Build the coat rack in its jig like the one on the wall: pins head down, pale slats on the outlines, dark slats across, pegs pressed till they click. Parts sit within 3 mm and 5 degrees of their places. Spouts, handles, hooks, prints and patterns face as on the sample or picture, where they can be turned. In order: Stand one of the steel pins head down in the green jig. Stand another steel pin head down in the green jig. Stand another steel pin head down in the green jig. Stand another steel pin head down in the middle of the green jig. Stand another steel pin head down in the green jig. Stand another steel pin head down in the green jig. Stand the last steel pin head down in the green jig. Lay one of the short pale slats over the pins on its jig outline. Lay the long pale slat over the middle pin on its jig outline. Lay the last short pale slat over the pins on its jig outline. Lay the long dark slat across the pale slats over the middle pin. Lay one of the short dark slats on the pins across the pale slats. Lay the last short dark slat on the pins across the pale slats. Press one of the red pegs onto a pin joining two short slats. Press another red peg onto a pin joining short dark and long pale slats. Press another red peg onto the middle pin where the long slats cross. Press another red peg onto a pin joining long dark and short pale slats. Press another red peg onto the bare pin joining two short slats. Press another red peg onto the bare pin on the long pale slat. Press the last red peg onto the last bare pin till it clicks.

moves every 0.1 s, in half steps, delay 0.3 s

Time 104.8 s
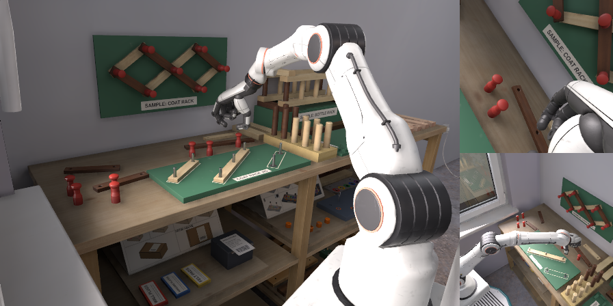C520 R504591563507599514414499551021t524537655i524597656m509562605r486557594l470555584e557510442

hold
hold
R499498497i500500501
Rt518509503i500511504m499500508r500500502
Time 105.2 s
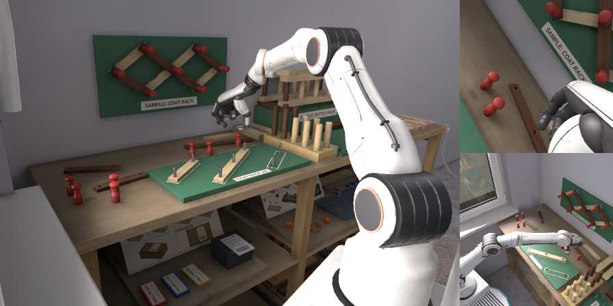C520 R505591565507599515414498551021t524537655i524597656m509562605r486557594l470555584e557512443

Rt551534499i500543512m498515545r499500524l500499506
Rt565560483i506584496m496576572r494538568l495511541
Rt548577462i512584478m498638538r489612563l483559562
Rt506576450i511549477m499633487r491637517l470607532
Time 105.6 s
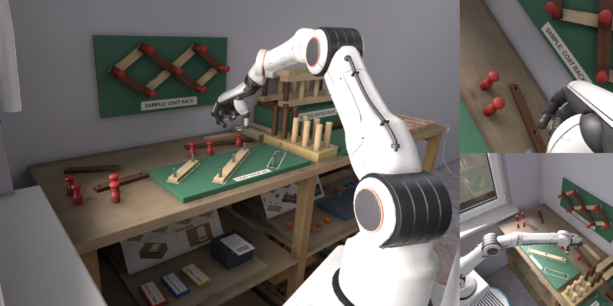C520 R504591565507599515414498551020t536542657i523605660m508561612r486557596l470555585e557512443

Rt486550465i508517487r496600474l480602491
Rt488523480i504508492m501515488r501528484l492549481
Rt495504498i503501500m501490509r500502498l500512490
Rt495489515i503487513m501427531r502460522l501492507
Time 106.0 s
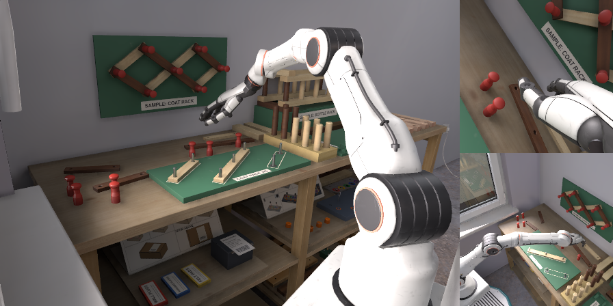C520 R504592565506599515414498551047t593634613i535696645m505707656r475682658l445641644e557512443

Rt486478525i503466527m501363498r506390510l510440521
Rt472471524i502464525m501369437r510366452l522392490
Rt471478514i501475514m501429418r508412416l523404443
Rt480488505i500486506r503474436l523458435
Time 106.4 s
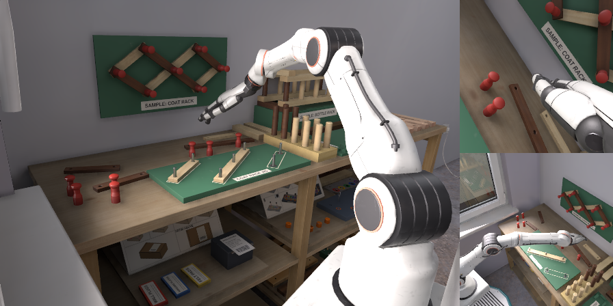C520 R504591565507599515414498551015t580639615i540691651m507661678r477668665l444661633e557512443

Rt490496501i500494502m500499486l506495466
Rt498497501m500501491r500500496l499501488
R500498500r500500497l499501496
R499506511503502499500t500498500r500500497l500500497
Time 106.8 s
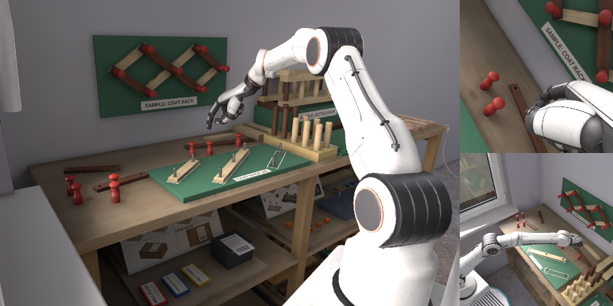C520 R504591565507599516414498551000t548613634i541657672m508556598r486552590l470552585e557511443

R494518524505506498500t500499499r500502496l501500498
R489534542509512496500r500501498
R485540558515518492500r500501498
R481536567520522493500
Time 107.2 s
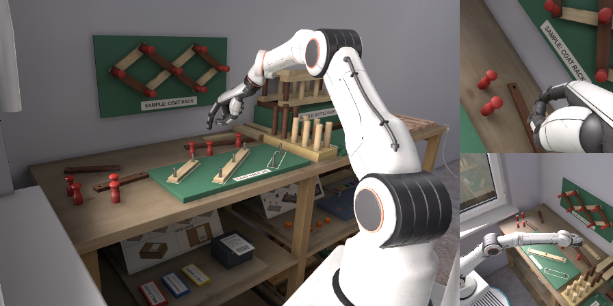C520 R504593567507598517415497552000t547611634i541656672m508557591r486552586l469553578e556512444

R482528570520522493500
R486522554516514495500
R490518535511508497500
R495508518
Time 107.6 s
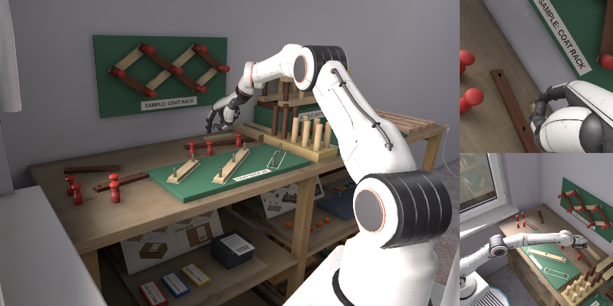C520 R501601581515596524423496564000t547610634i541656672m508557591r486553583l469553577e552521449

hold
hold
hold
hold
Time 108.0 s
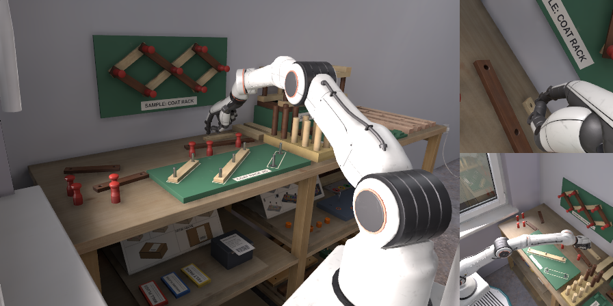C520 R500605588518594528426494568000t547610634i541656672m508557591r486553583l469553577e548530453

hold
R499496497
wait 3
R501504498
R501512498
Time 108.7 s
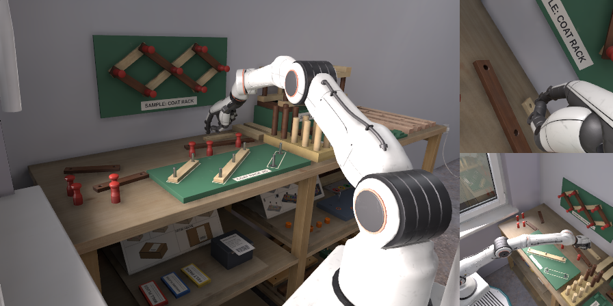C520 R499604588518594529426494567000t547610634i541656672m508557591r486553583l469553577e548530453

R501514498
R501508498
R501506498
R499508497
R491504491
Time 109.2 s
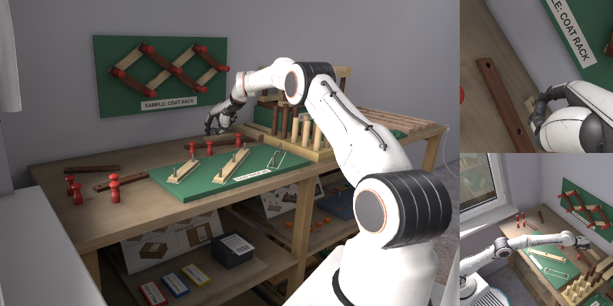C520 R500607588518594529426494567000t547610634i541656672m508557591r486553583l469553577e548530454

R483500486
R472500480
R466500475
R460500469
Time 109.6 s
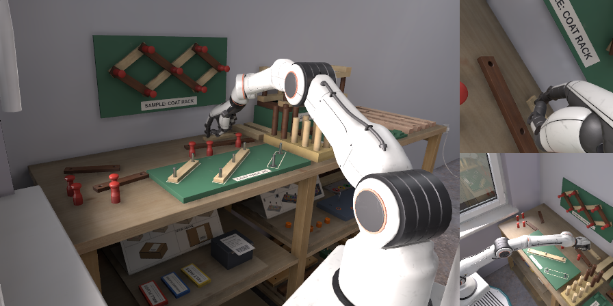C520 R499608588518594529426493567000t547610634i540656672m508557591r486553583l469553577e548530453

R455498469i501499501
R454498468
R454498468i501498501
R454500468
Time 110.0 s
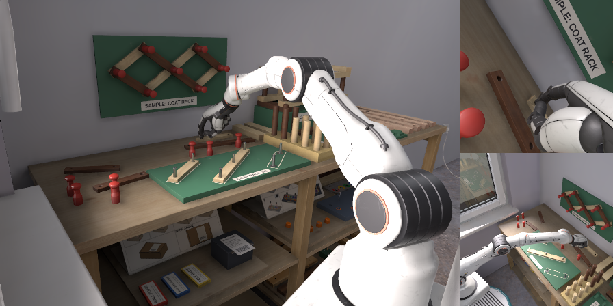C520 R492609583518594529426493567000t547610634i540657672m508557591r486553583l469553577e545527451

R455500469
R455500469
R454500468
R456500467498496499500
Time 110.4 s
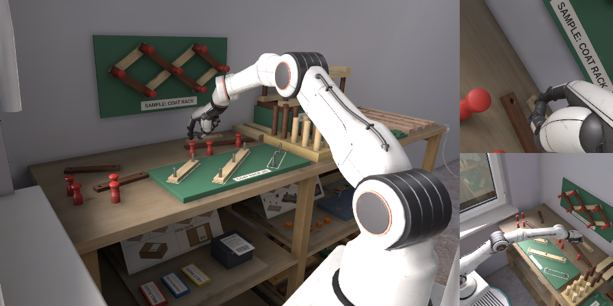C520 R481608577518594529427493567000t547610634i541657672m508557591r486553583l469553577e541525447

R458500464498494499500i501498500
R464500462499490497500
R466500458499484497500
R473500462498482499500i501498501
